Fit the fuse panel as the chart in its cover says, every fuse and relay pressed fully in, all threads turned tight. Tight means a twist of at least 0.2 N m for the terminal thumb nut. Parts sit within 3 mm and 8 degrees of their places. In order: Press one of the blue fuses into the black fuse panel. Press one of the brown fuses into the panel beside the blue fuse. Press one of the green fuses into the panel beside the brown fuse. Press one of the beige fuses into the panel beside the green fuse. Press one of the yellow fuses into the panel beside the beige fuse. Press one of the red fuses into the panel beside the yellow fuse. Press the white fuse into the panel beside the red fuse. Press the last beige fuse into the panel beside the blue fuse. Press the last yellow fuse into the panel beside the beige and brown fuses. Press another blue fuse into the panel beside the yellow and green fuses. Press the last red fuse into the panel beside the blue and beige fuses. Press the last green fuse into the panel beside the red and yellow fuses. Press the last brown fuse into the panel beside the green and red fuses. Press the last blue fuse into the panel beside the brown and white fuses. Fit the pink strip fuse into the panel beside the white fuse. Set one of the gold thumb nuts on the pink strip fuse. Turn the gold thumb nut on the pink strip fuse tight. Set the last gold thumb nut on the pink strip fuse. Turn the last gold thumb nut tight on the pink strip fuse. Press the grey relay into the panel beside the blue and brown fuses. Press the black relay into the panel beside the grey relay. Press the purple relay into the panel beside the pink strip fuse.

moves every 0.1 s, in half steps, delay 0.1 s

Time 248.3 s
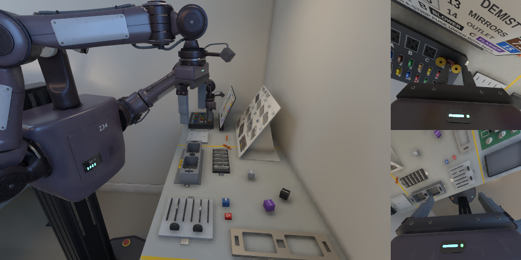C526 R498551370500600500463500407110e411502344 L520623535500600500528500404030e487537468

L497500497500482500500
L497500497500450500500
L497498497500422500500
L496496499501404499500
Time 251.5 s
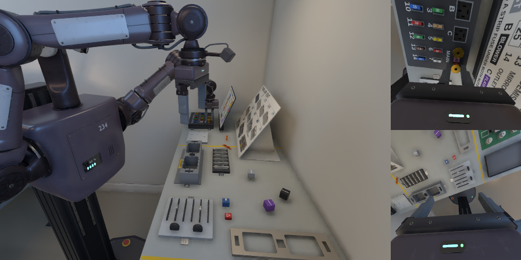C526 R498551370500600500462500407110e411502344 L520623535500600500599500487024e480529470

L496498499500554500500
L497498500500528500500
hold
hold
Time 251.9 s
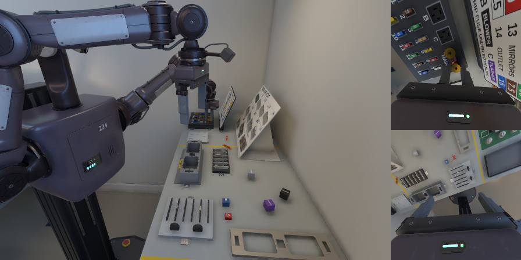C526 R498551370500600500462500407110e411502344 L520623535500600500587500450023e483532469

hold
L497498500500500500500
L496498499500500500510
L496498499500500500507
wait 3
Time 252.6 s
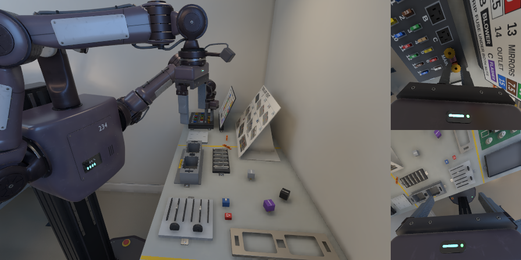C526 R498551370500600500462500407110e412502344 L520623535500600500587500450029e482531469

hold
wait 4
L499498499
hold
hold
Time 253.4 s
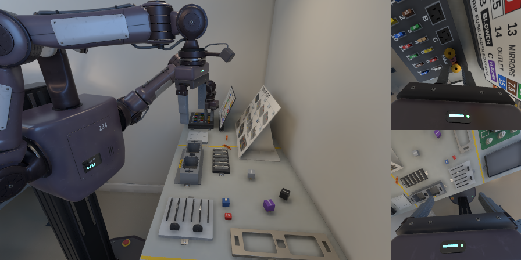C526 R498551370500600500462500407110e412502344 L520624535500600500586500450030e483532469

hold
L497482500
L496464499501502499500
L497452497501518499500
L497450497500538500505
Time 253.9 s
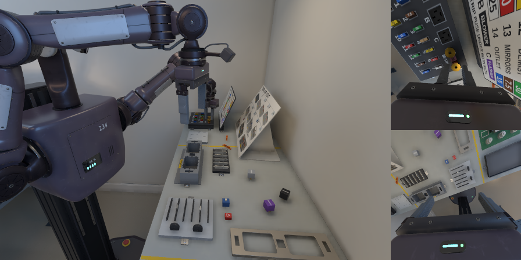C526 R498551370500600500462500407110e412502344 L520620535500600500586500449030e482530468

L499468499500556500500
L499490499500568500508
L497498500500570500500
L496498499500566500510
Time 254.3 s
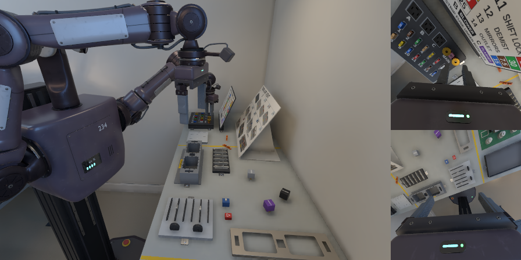C526 R498551370500600500462500407110e412502344 L520613535501600500560500420030e482530468

L497498497500552500500
L497498497500534500500
L496498499500516500500
hold
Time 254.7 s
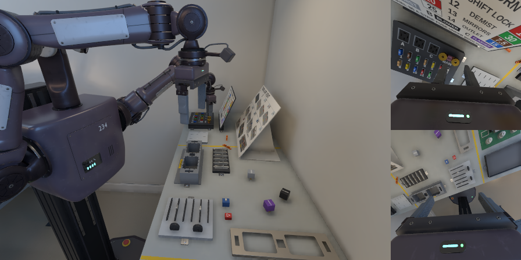C526 R498551370500600500462500407110e412502344 L520614534501600500525500403040e484532468

hold
L499498499500500500500 B500499499
B500494492
B500485478
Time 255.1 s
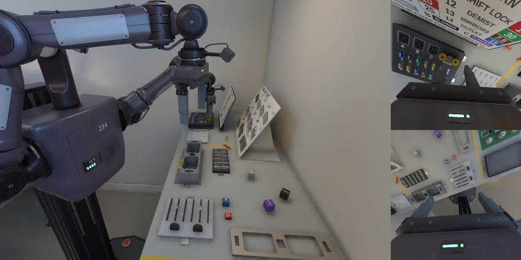C526 R498551370500600500462500407110e411502344 L520614534500600500523500403040e484533468

B500473463
L494490489 B499463449
B499456439
B498452433
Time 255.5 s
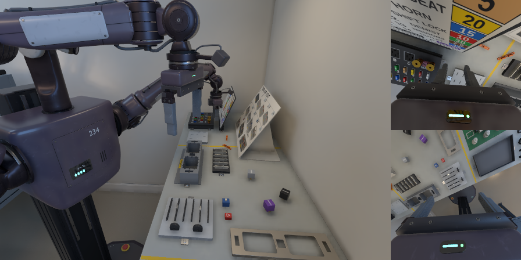C526 R489551344499600500451499413110e397502327 L532614505500600500510500400040e488532437

B498450431
B498451432
B498455437
B499462445
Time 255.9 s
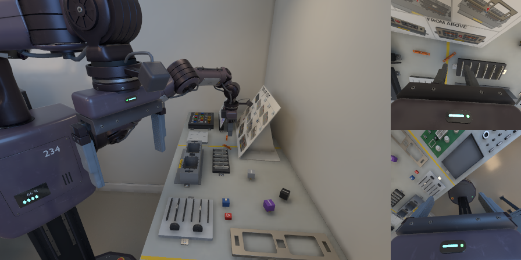C526 R470551309500600500436500423110e380502312 L542613459500600500492500400040e487532407

B499470457
B500480472
B500491487
hold
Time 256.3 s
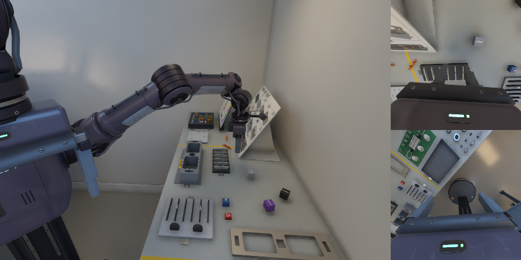C526 R451551285500600500426500433110e363502301 L543613424500600500478500403040e482533381

hold
hold
hold
hold
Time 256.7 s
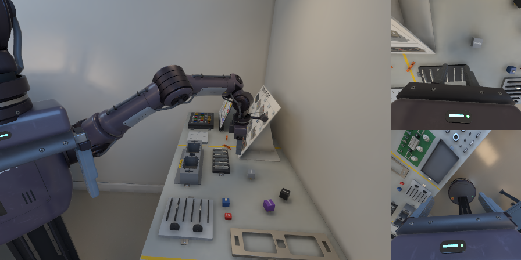C526 R453551287499600500426499433110e363502301 L544614425500600500478500402040e482533381

hold
hold
hold
hold
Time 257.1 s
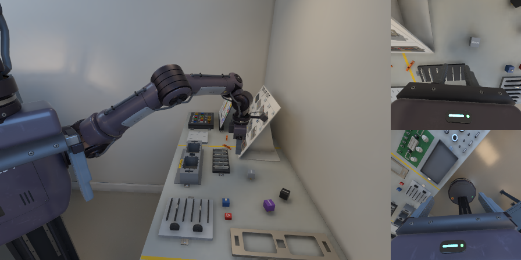C526 R452551286500600500426500433110e363502301 L544614424500600500478500403040e482533380

L506500489
L514502475
L527508459
L537514446
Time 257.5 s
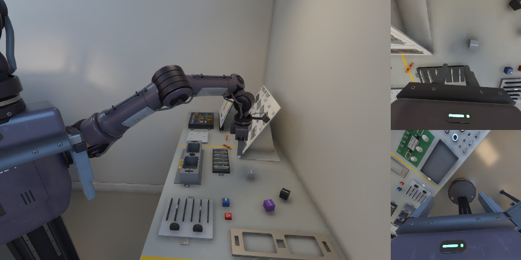C526 R452551286500600500426500433110e363502301 L546614422500600500478500403040e482533380

L540520446
L536524451
L520528469
L506528489
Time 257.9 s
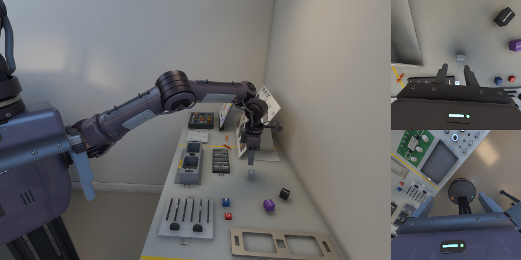C526 R452551286500600500426500433110e363502301 L555619411500600500478500403040e484537380

L497516500
L494502500500500500500
hold
hold
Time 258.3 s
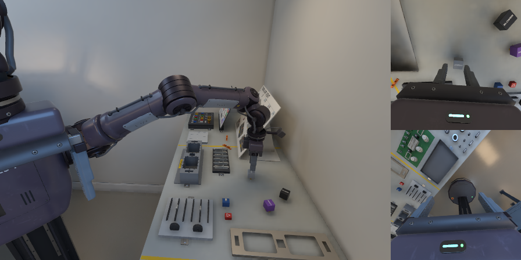C526 R452551286500600500426500433110e363502301 L556623409500600500478500402040e485539379

L497498500
hold
L497500500
L494506497
L493516493
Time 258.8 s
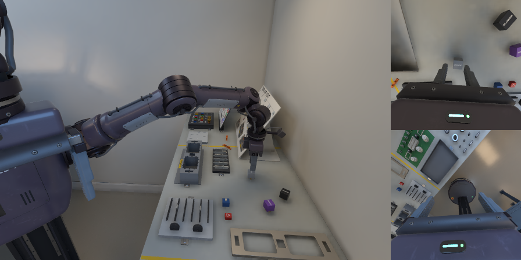C526 R452551286500600500426500433110e363502301 L556623409500600500478500402040e486539379

L493526493500502500500
L494534494
L496530499
L496522501
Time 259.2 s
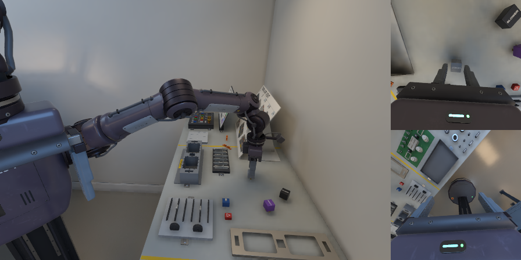C526 R452551286500600500426500433110e363502301 L555629408500600500477500403040e486542377

L494512500
L496502499
hold
hold
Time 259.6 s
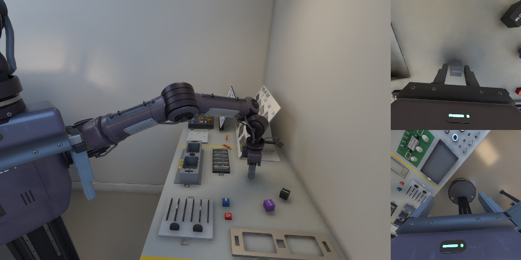C526 R452551286500600500426500433110e363502301 L555632408500600500477500403040e487543376

L496498501501500499460
hold
hold
hold
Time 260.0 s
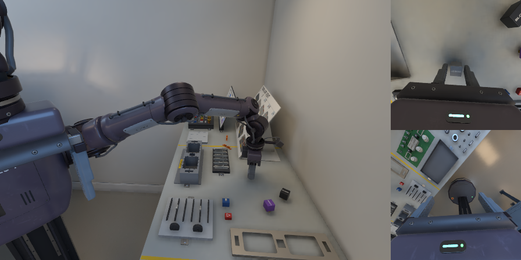C526 R452551286500600500426500433110e363502301 L555632408500600501477501403040e487543375

hold
hold
L497494500
L497480500
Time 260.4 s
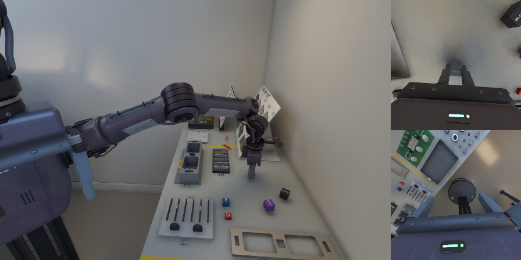C526 R452551286500600500426500433110e363502301 L555632408500600501477501403026e487543375

L496462499
L496436499
L496414499
L496400499
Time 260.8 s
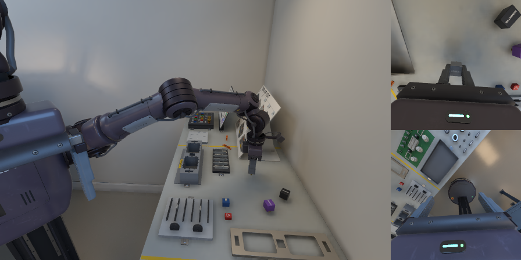C526 R452551286500600500426500433110e363502301 L555625408500600501477501403026e485539376

L496398501
L496398501
L494400503499494501500
L490404513499476501500
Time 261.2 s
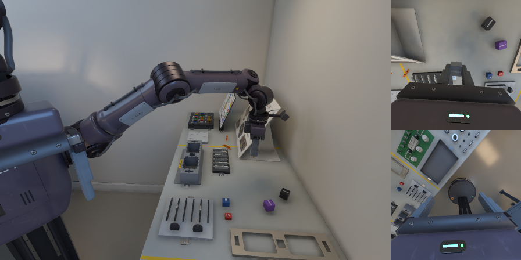C526 R452551286500600500426500433110e363502301 L555600408500600501478501403026e479528386

L486414523500458500500
L481444532500440500500
L477474537500428500500
L477492539501422499500
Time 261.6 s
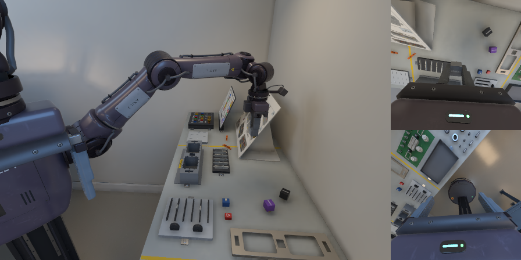C526 R452551286500600500426500433110e363502301 L553585413500600500507500400026e473523393

L479498541501422499500
L479498541500422500500
L477498542500422500500
L476498541500424500500
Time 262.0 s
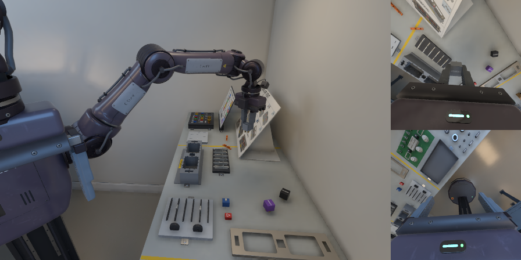C526 R452551286500600500426500433110e363502301 L549585421500600500562500421026e469519394

L477498539501424499500
L477498539501422499500
L477498539500422500500
L479496538500426500500
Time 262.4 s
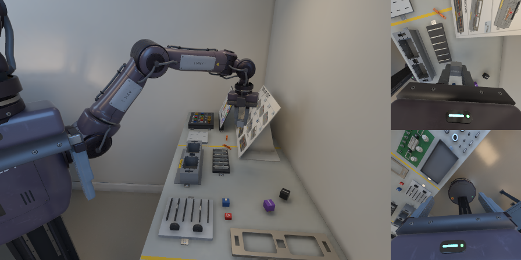C526 R452551286500600500426500433110e363502301 L544585430500600500595500470026e465516396

L480498537501432501500
L484498530501448501500
L487498518500466500500
L491498508501482499500
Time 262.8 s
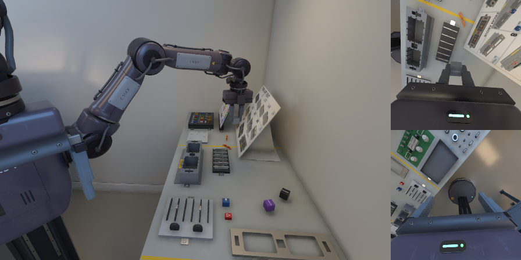C526 R452551286500600500426500433110e363502301 L541585438499600500598501519026e463515399

L496496501
hold
hold
hold
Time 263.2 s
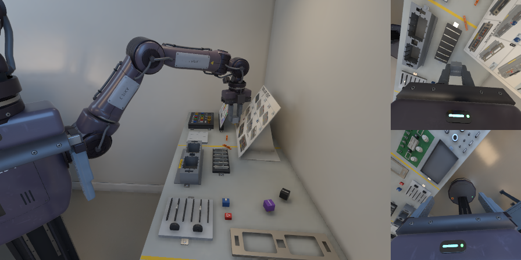C526 R452551286500600500426500433110e363502301 L540585439500600501596500527026e462514398

B500504503
B499511509
B498519516
B496526522
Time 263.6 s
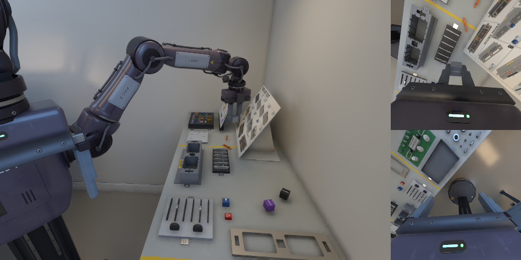C526 R453551287500600500426500432110e365502302 L540584442500600501596500528026e463514401

B495533527
B495539532
B494544537
B493548540
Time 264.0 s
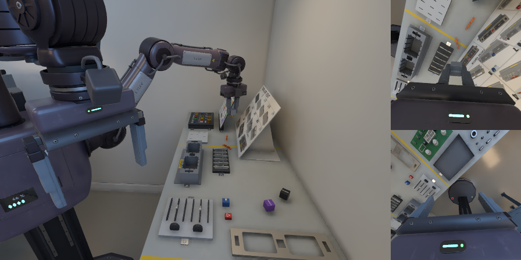C526 R468551307500600500432500427110e378502314 L542585467500600501593500536026e468515420

B493551542
B493552544
B492553545
B492552544
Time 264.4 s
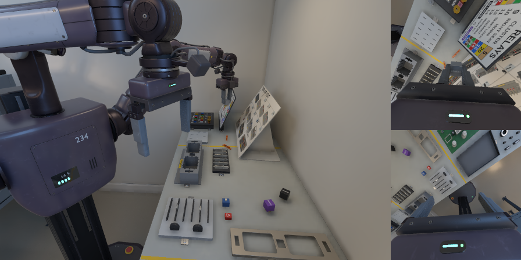C526 R487551338500600500442500418110e397502333 L540585507499600501588500547026e472514450

B492550542
B493548540
B494544537
B495539533
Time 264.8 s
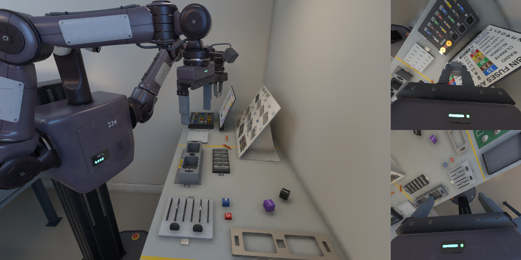C526 R502551372500600500453500412110e413502355 L532585546500600500581500559026e473514481

B495534528
B496527523
B498520517
B499512510
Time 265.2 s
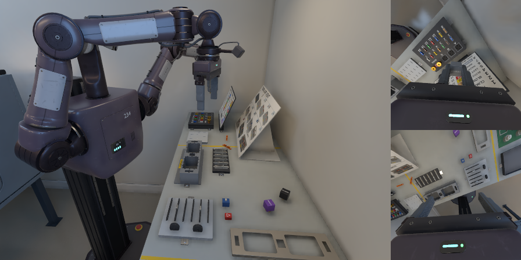C526 R510551398500600500462499408110e423502373 L524585574499600500575500566026e470514504

hold
hold
hold
hold
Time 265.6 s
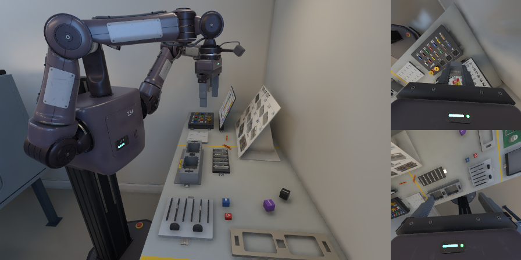C526 R511551400500600500463500407110e424502374 L522584577499600500574500567026e470514506

hold
hold
hold
hold
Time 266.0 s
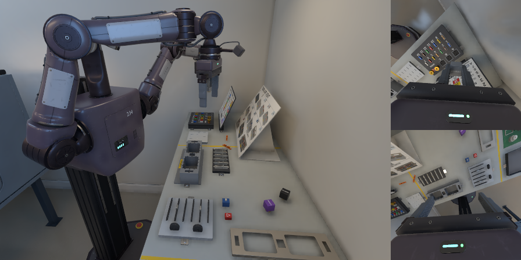C526 R511551401500600500463500407110e424502375 L522585577499600500574500567026e470514506

hold
L497514497500490500500
L499534496500476500500
R497500503 L500558494500462500500
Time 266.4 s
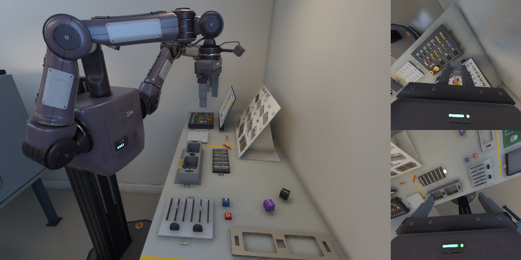C526 R511551400500600500463500407110e424502375 L522586577499600500572500569026e471514506

L501574493501450499500
L501586490500442497500
L503590489500440497500
L501588490500444500500
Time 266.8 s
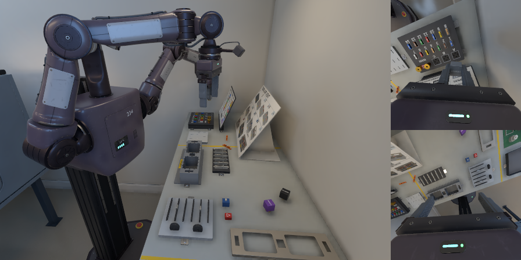C526 R511551401500600500463500407110e424502375 L523602576500600500544500590026e473516506

L500580492500452500500
L499562496501470499500
L497540497
L497516497
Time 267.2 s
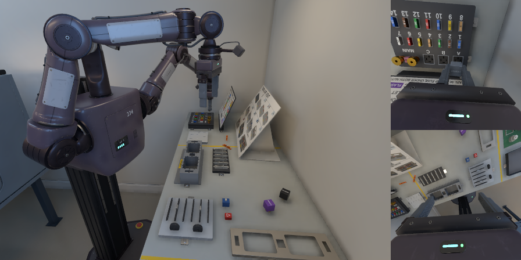C526 R511551401500600500463500407110e424502375 L524620574500600500510500599026e476521510

L497502497500500500500
hold
hold
hold
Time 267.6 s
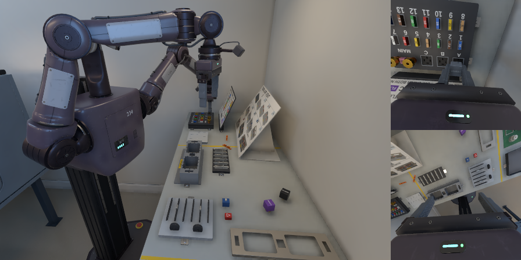C526 R511551401500600500463500407110e424502375 L524622574500600500509500600026e477522511

L496506504
L496512510
L496508507
hold
